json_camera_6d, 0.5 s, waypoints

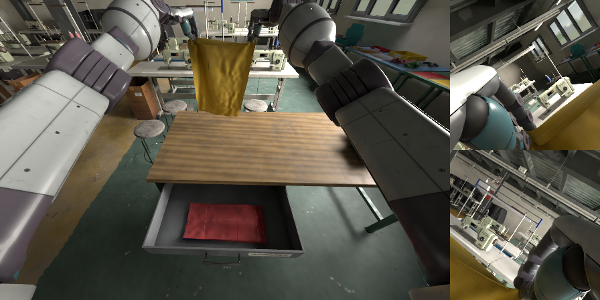R 138 -582 782, -16 19 97, -22 -96 16, 0, tips 17 52 152, 30 60 154, 3 60 154. L -157 -584 775, 25 21 95, -36 93 -11, 0, tips 18 -53 150, 32 -64 153, 5 -69 155. Base. Head 0 45. Camera 1472, 0 -71 -71
{"right": {"position": [0.138, -0.582, 0.782], "rotation": [-0.962, 0.189, -0.198, -0.222, -0.963, 0.155], "gripper": 0.000, "thumb": [0.017, 0.052, 0.152], "index": [0.030, 0.060, 0.154], "middle": [0.003, 0.060, 0.154]}, "left": {"position": [-0.157, -0.584, 0.775], "rotation": [0.899, 0.314, -0.306, -0.362, 0.925, -0.115], "gripper": 0.000, "thumb": [0.018, -0.053, 0.150], "index": [0.032, -0.064, 0.153], "middle": [0.005, -0.069, 0.155]}, "base": [0.000, 0.000, 0.000], "head": [0.000, 0.786]}

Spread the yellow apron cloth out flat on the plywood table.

{"right": {"position": [0.138, -0.582, 0.782], "rotation": [-0.961, 0.191, -0.200, -0.223, -0.963, 0.154], "gripper": 0.000, "thumb": [0.027, 0.087, 0.135], "index": [0.028, 0.038, 0.142], "middle": [0.007, 0.048, 0.147]}, "left": {"position": [-0.158, -0.584, 0.775], "rotation": [0.900, 0.312, -0.305, -0.360, 0.926, -0.116], "gripper": 0.000, "thumb": [0.026, -0.081, 0.137], "index": [0.029, -0.045, 0.143], "middle": [0.006, -0.056, 0.148]}, "base": [0.001, 0.001, 0.000], "head": [0.000, 0.786]}
